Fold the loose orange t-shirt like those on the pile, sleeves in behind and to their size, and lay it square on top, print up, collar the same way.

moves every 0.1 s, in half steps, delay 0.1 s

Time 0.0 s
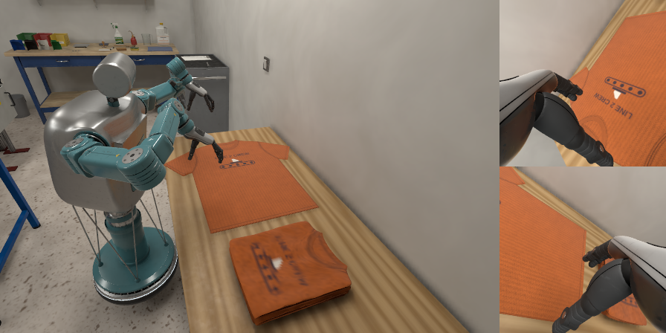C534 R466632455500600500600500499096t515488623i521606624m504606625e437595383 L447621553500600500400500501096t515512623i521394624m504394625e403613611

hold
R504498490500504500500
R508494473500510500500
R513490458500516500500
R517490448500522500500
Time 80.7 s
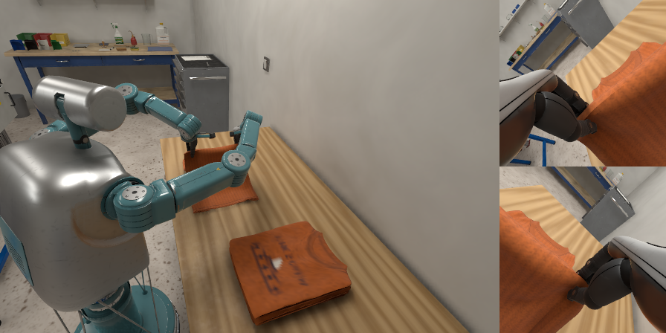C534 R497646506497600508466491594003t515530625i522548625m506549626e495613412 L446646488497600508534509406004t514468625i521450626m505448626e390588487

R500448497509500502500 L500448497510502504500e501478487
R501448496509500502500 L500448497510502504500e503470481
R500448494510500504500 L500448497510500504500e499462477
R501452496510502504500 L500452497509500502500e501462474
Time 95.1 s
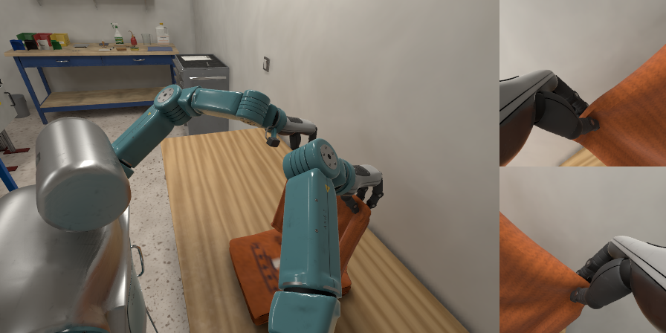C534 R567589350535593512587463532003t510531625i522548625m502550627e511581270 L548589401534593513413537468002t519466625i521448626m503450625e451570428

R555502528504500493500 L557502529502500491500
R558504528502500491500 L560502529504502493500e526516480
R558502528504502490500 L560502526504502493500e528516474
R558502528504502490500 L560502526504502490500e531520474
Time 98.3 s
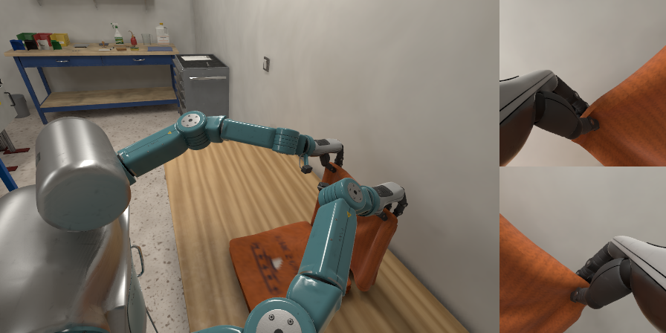C534 R594608362550585518580447528002t510532625i522548625m502551627e515594282 L576608413550584518420554472002t519466625i521448626m503450625e463586424

R436518478 L436518478
R436518478 L435518477
R434522478e497500455 L433522476
R434526478500500500500e496498459 L433526476500500500500
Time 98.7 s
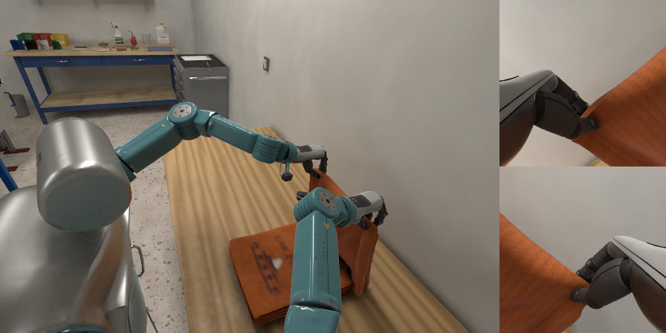C534 R580612357550584518580446528002t510532625i522548625m502551627e516596271 L562612408551584518420554472002t519466625i521448626m503450625e456583432

R435532477501500499500 L435532477
R435538477 L436538478501500499500e479500521
R436542478499502499500 L439542478
R439544481499502499500 L439544478
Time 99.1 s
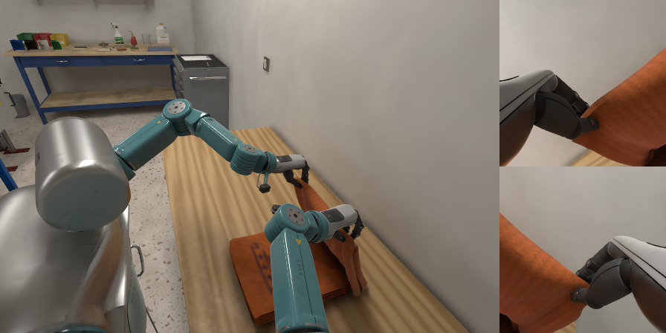C534 R566618352552584519579445527002t510532625i522548625m502551627e516598263 L548618403552584518421555472002t519466625i521448626m503450625e450583438

R442548481501500499500 L441548479500500500500
R445550481 L445550481501500499500
R449550482e499518489 L449550482501500499500e500516506
R452550484499500499500e500516497 L452552482501500499500e504516504
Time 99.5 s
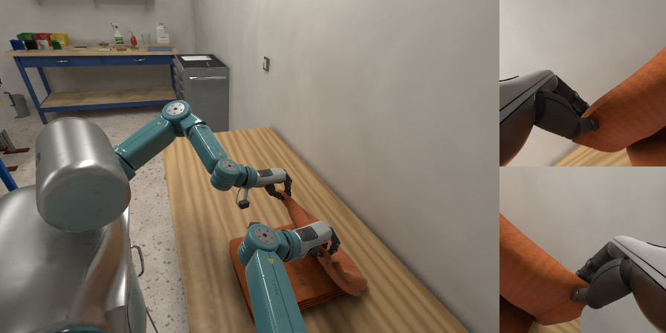C534 R553628348553583519578444527002t510532625i522548625m502551627e516603258 L536628399553583518422556473002t519466625i521448626m503450625e449586442

R454552486500500497500e501522499 L455552484e509520502
R457552486 L458550484501500499500e510522501
R461550487 L461548487e511524499
R464546487501500499500 L464546487e514528496
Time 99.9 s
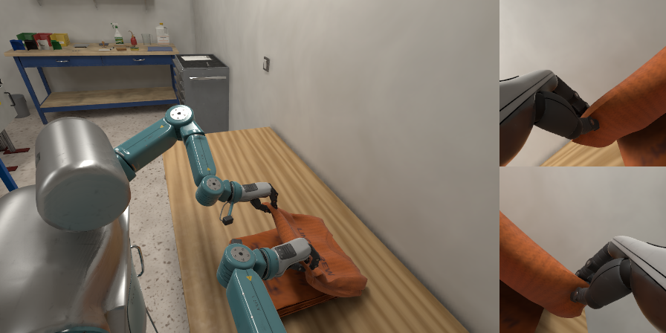C534 R544639345554582519577442527002t510532625i522548625m502551627e516607257 L526639395554582519423557473002t519466625i521448626m503450625e450591442

R465542488 L465544488500500500500e514522494
R468540491 L468540488501500499500
R473538492499500499500 L472538489
R477534493 L477534493
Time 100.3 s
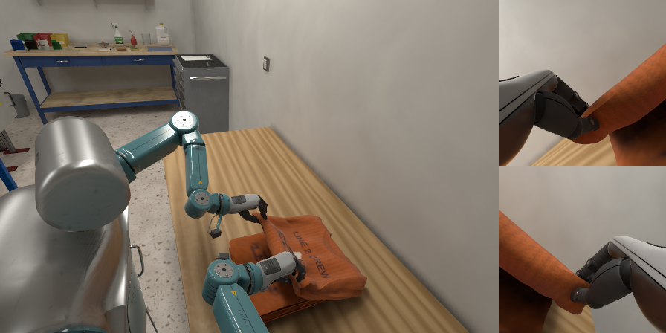C534 R536648342555581520577442526002t510532625i522548625m502551627e516613258 L519648393555581519423558473002t519466625i521448626m503450625e453596441

R486520495 L487520497
L494506498
hold
R500500500
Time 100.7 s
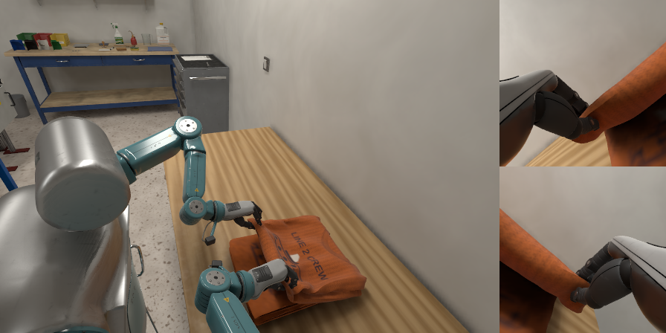C534 R533653341556581519576441527002t510532625i522548625m502551627e516616258 L515653392555581520423558473002t519466625i521448626m503450625e454599441

hold
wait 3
R496506499501500499500 L496506499500500497500
R489514498 L490514499
R484520497501500499500 L486520498500500497500
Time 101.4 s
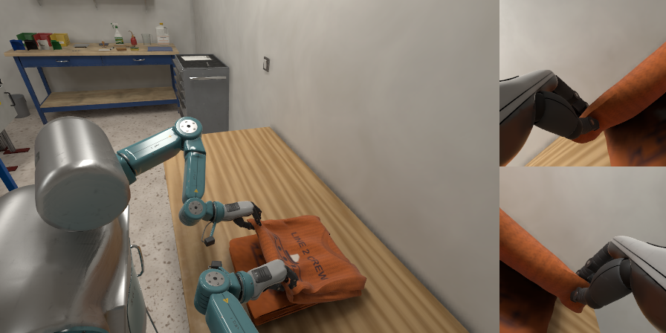C534 R533654341556581520576441526002t510532625i522548625m502551627e516617258 L515654391556581519424559473002t519466625i521448626m503450625e455600441

R483522498 L483522498
R479526497500500497500 L479526497503500497500e512518489
R477530496501500496500e501518514 L477528496503500497500e514520491
R476532494 L476532494501500496500e512526492
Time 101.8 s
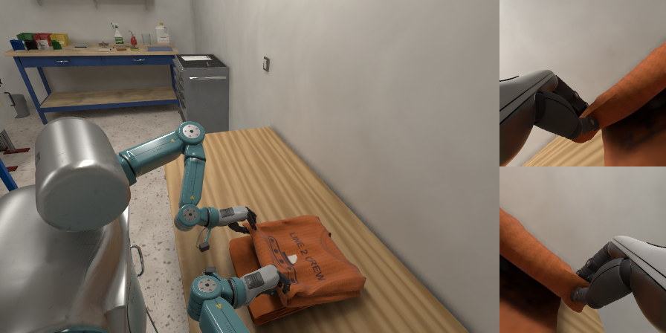C534 R529659340557580520575439526002t510532625i522548625m502551627e516621260 L511659391557579520425561474002t519466625i521448626m503450625e456603440

R474530493500500497500 L476532494e512530489
R474530493500500497500 L474532493
R476530494501500499500 L474530493501500499500e505538497
R478526494501500499500 L477526493e497548503
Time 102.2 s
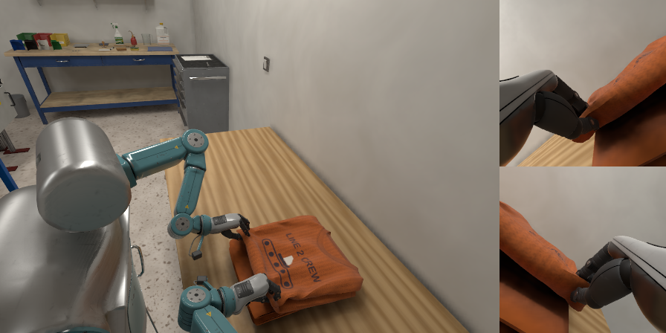C534 R524665339559578521574438526002t510532625i522548625m502551627e516626263 L506666390559578520426562474002t519466625i521448626m503450625e458609438

R478524494 L480522496501500499500e492552503
R483520495 L484518497e492542503
R487516497 L487514497e494530500
R491508498 L491508498e496518499
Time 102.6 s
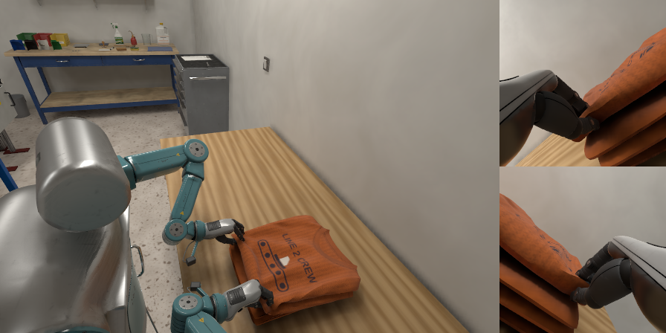C534 R520670338559578521573437525003t510531625i522548625m502550627e515630265 L502670389560578521427563474002t519466625i521448626m503450626e457619439

hold
hold
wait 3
R499500499t507530489i497484492m503489494 L499500501t499472488i498520491m501508496
R499498499t505511496i499503500m501505499 L499498501t497491496i500500499m501492500e492508506
